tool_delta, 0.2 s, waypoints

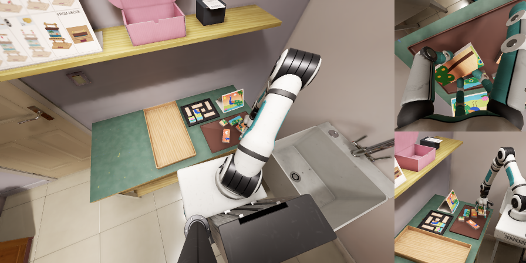R 374 853 522, 2 100 3, -59 -2 81, 55, tips 0 -36 147, 108 -35 133, 21 29 147, -21 29 147, -110 -35 132. Base. Camera 939, 0 87 50, 100 0 0

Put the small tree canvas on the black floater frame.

R506553471496492479485t500502500i500500500m499498500r501498500l499500499 B500500500
